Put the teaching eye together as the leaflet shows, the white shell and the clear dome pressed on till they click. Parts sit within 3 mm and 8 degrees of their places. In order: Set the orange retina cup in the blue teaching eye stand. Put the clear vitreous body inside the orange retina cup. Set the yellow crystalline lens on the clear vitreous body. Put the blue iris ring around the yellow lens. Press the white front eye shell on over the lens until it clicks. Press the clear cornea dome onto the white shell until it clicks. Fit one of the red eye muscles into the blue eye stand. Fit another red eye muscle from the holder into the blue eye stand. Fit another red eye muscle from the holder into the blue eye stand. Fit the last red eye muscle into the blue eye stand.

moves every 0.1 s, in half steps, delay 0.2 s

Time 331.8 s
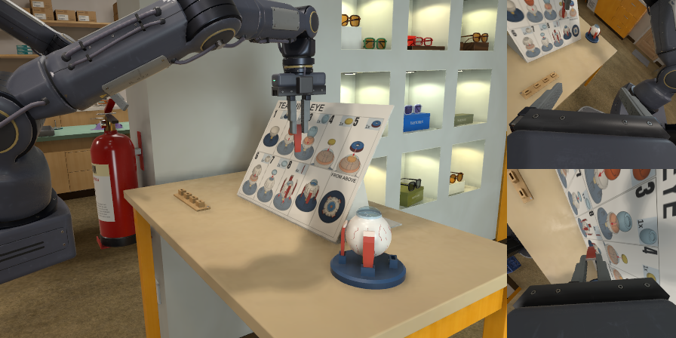C513 R532531475499600501594500534016e486477412 L415511498565557449459469414110e322433496

R556500418500462498500
R554500419500460500500
R550502416500460500500
R548506416500460500500
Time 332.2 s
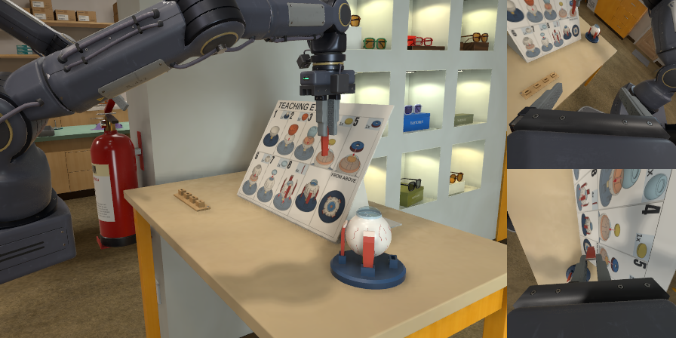C513 R545531458500600501581500559016e487479405 L416511498565557449459469414110e322433496

R547510414500462498500
R545516412498462498500
R544522408498460500500
R540528409500462500500
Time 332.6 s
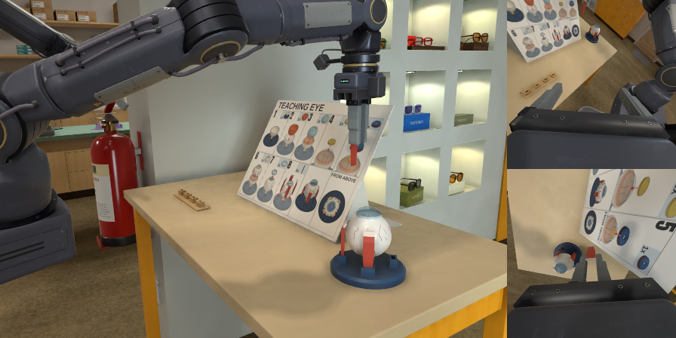C513 R556534439500600500560500580016e489483399 L416511498564557449459469414110e322433496

R536538410500464498500
R528550411500466498500
R516564422500470500500
R504572434500478500500
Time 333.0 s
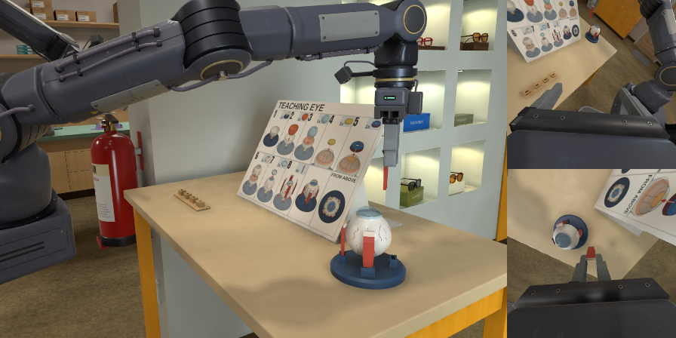C513 R564542420500600500536500593016e490489393 L416511498564557449459469414110e322433496

R493572452500488500500
R484562470500494500500
R485546483
R488526490
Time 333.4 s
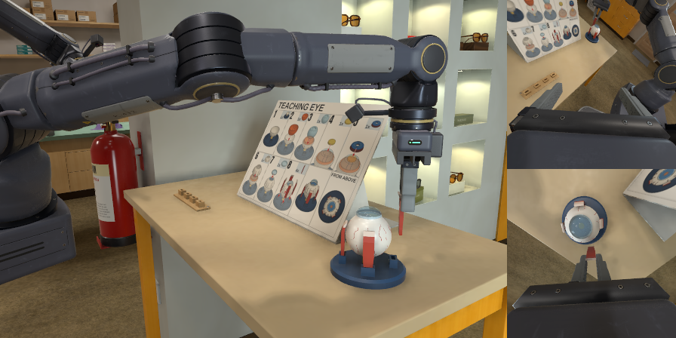C513 R564558409499600500525500597016e490495383 L416511498564557449459469414110e322433496

R493510497
hold
hold
hold
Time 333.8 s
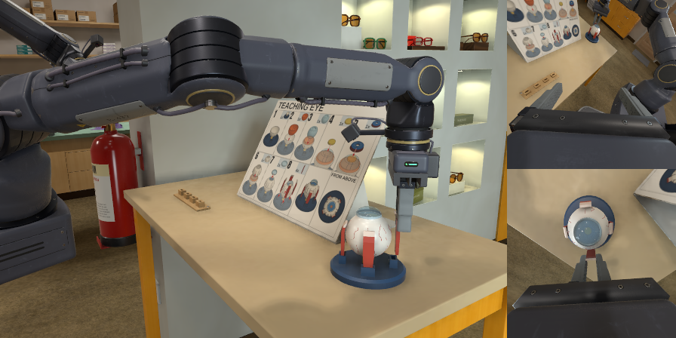C513 R563562407500600500525500597016e489496381 L416511498564557449459469414110e322433496

hold
hold
hold
R494496501
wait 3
R496498501
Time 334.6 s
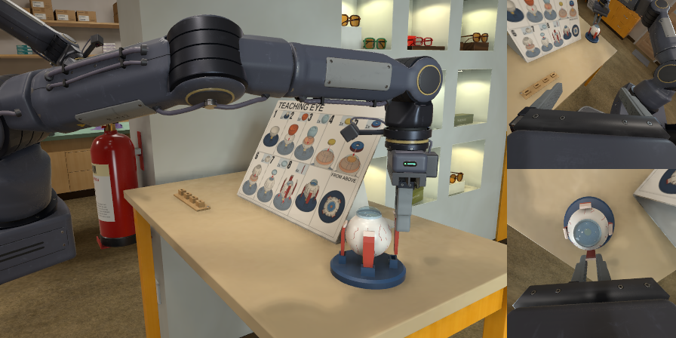C513 R562562408500600500525500597016e489496380 L416511498564557449459469414110e322433496

R492502503
R490504502
R492506501
R496508499
R496508499
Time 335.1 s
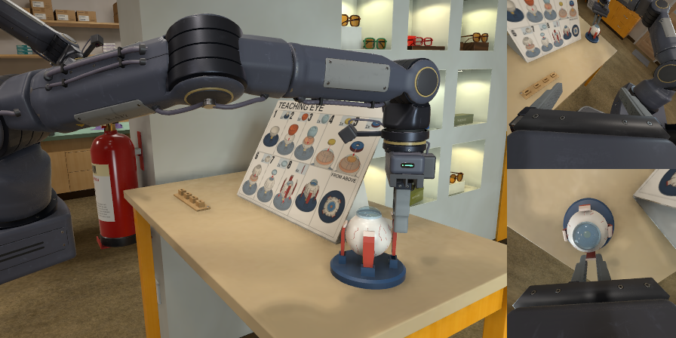C513 R561563408500600500525500597016e489496379 L416511498564557449459469414110e322433496

R498508498
R498498500
hold
hold
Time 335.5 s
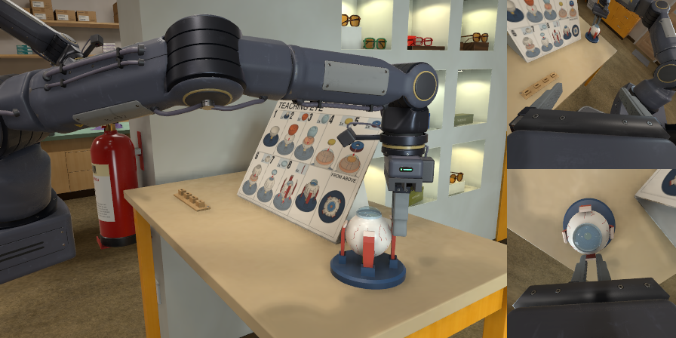C513 R561564408500600500525500597016e489496379 L415511498565557449459469414110e322433496

R496496501
hold
hold
hold
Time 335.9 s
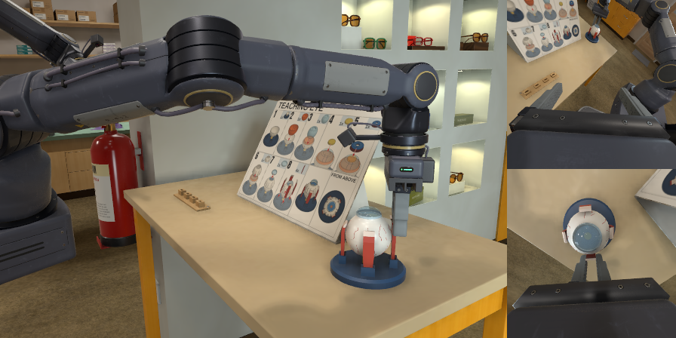C513 R561564408500600500525500597016e489496379 L416511498564557449459469414110e322433496

hold
hold
hold
R498500500
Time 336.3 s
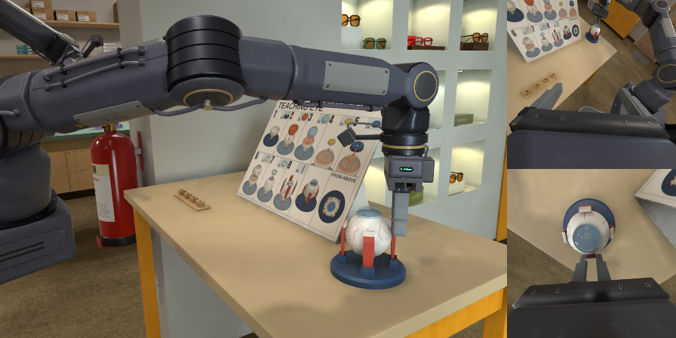C513 R561564408500600500525500597016e489496379 L416511498564557449459469414110e322433496

R498502500
R498504500
R498506500
hold
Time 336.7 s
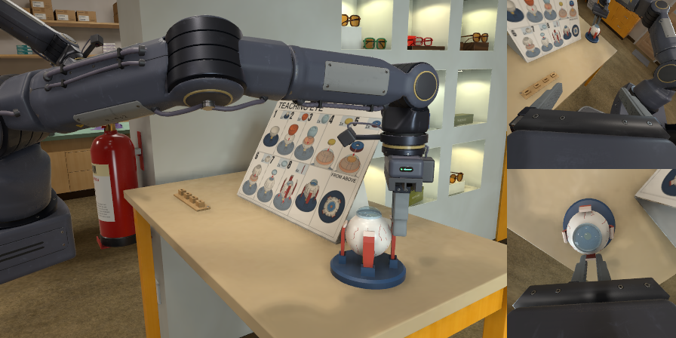C513 R561564408499600500525500597016e489496379 L415511498565557449459469414110e322433496

hold
hold
R496500501
R496502501500500498500
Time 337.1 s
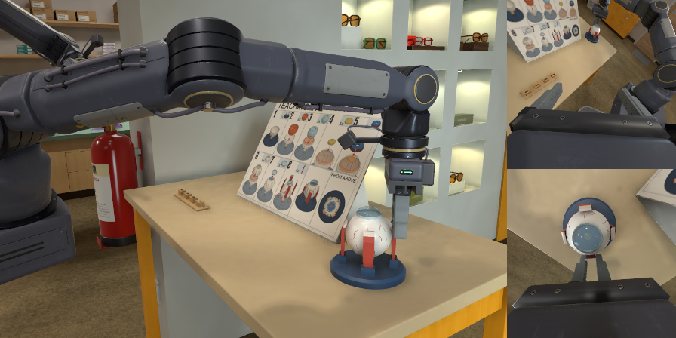C513 R561565408499600500525501597016e489497379 L416511498564557449459469414110e322433496

R496504501
R498504498
R498504498
R498502498
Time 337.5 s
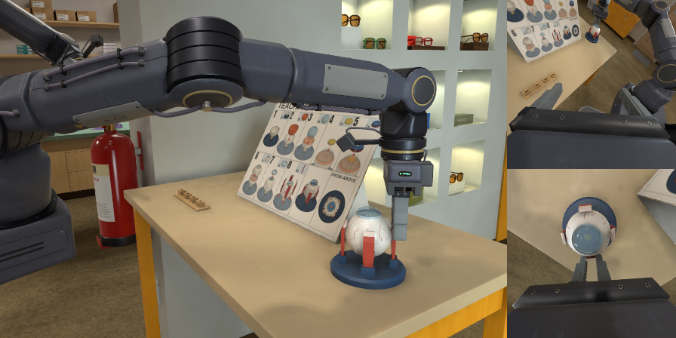C513 R561566408501600499525501597016e489497379 L416511498564557449459469414110e322433496

R498502498
R498504498
R498504500
R498506500
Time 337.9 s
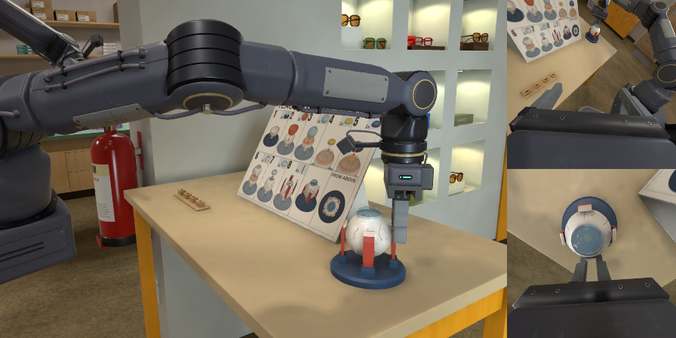C513 R561567408500600500525500597016e489497379 L416511498564557449459469414110e322433496

hold
R498508500
R498506498
hold
R496504499
hold
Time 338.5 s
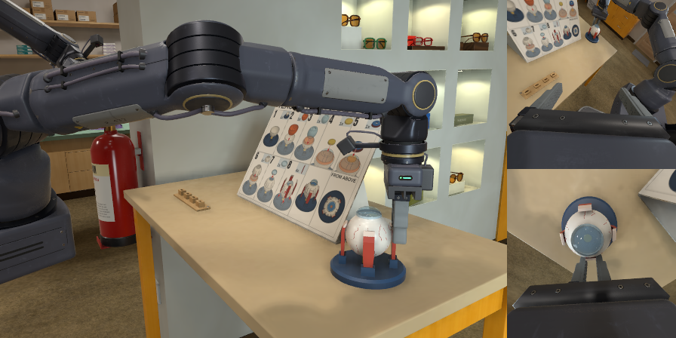C513 R561567408500600500525500597016e489498379 L415511498565557449459469414110e322433496

R498498500
hold
hold
hold
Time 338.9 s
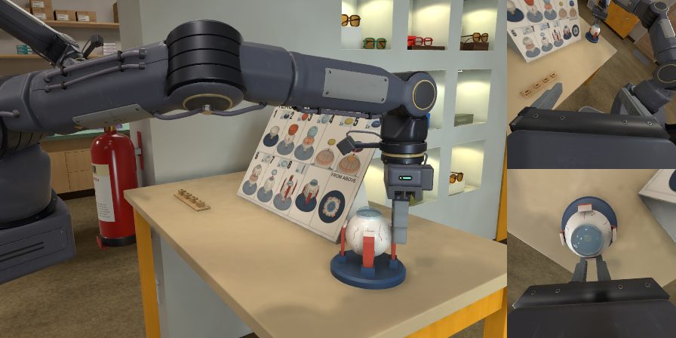C513 R561567408500600499525501597016e489498379 L416511498564557449459469414110e322433496

hold
R498498498502500500512
hold
R498498500500500500500
R498498500
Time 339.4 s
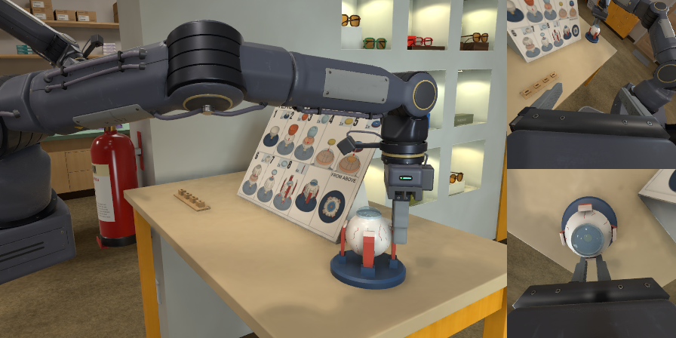C513 R561567408500600500525500597016e489498378 L416511498564557449459469414110e322433496

hold
hold
hold
hold
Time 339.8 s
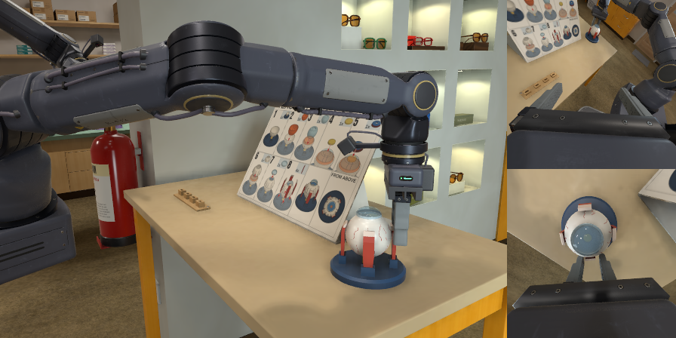C513 R561567408500600500525500597028e489498379 L416511498564557449459469414110e322433496

hold
hold
hold
hold
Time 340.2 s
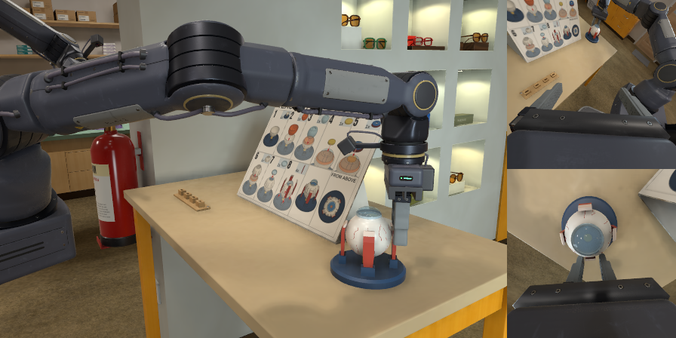C513 R561567408500600500525500597028e489498379 L416511498564557449459469414110e322433496

hold
R498478500
R496458501
R485436505500500502500
R470428512501500506500
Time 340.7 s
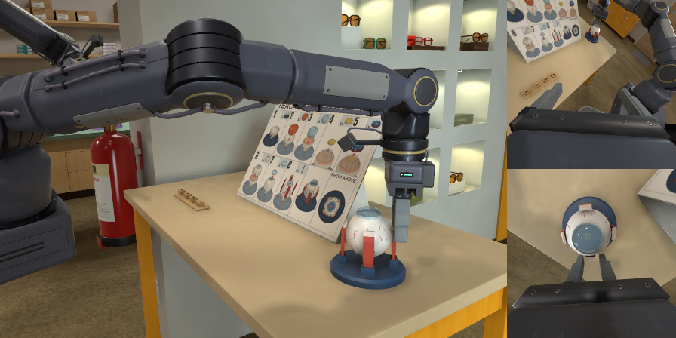C513 R561563408500600500525500597028e489495379 L416511498564557449459469414110e322433496

R443432523504500511500
R417448536506500519532
R406462540506500521500
R402470542506500523500
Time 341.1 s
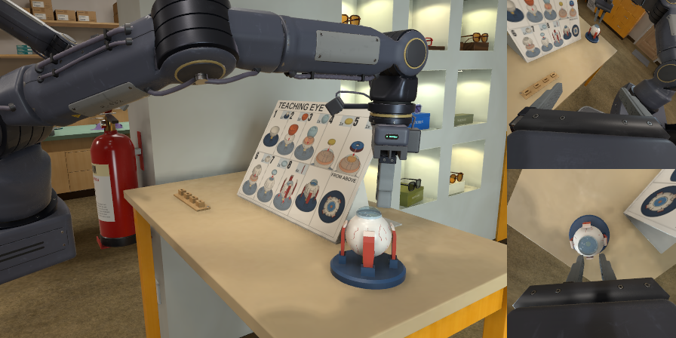C513 R550550413492600502525500597028e485486375 L416511498564557449459469414110e322433496

R398476541506500523500
R400480543506502523500
R400482543506502523500
R408484539506500521500
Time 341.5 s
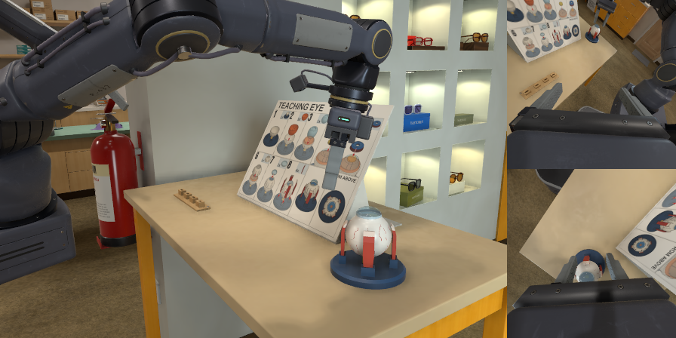C513 R529545422476597506525500597060e481480371 L416511498564557449459469414110e322433496

R423486533506500519500
R442490525505500515500
R455494519504500511500
R466494514503500508500
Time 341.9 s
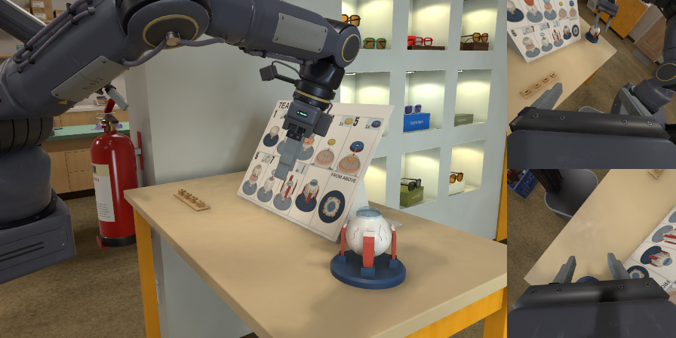C513 R513542429463592510525500597060e479478369 L416511498564557449459469414110e322433496

R479496508
hold
hold
hold
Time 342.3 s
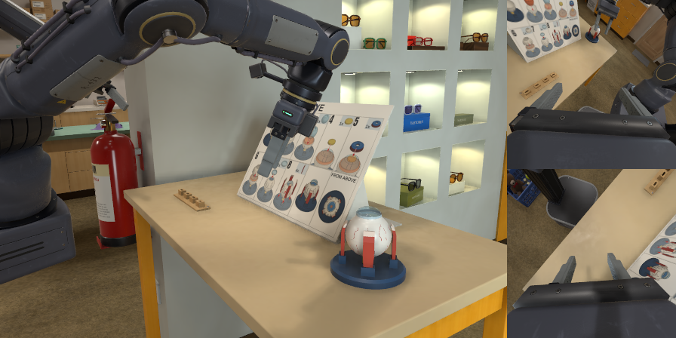C513 R508541431460591511525500597060e479478368 L416511498564557449459469414110e322433496

hold
hold
hold
hold
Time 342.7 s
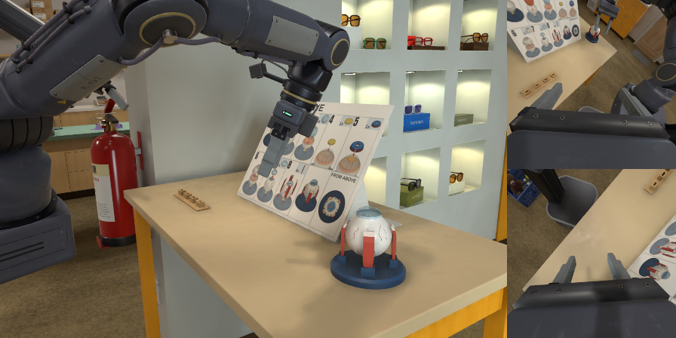C513 R508542431460591511525500597060e479478368 L416511498564557449459469414110e322433496

hold
hold
hold
hold
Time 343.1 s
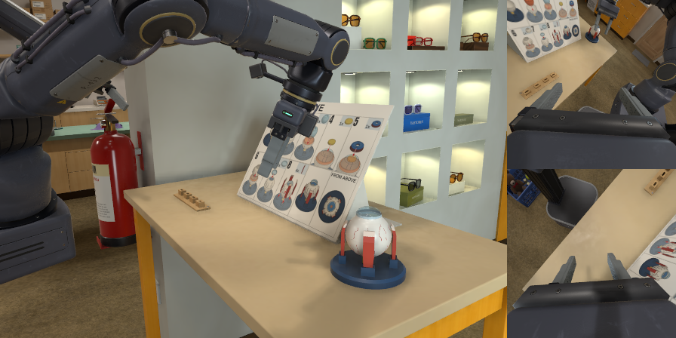C513 R508542431460591511525500597060e479478368 L416511498564557449459469414110e322433496

done
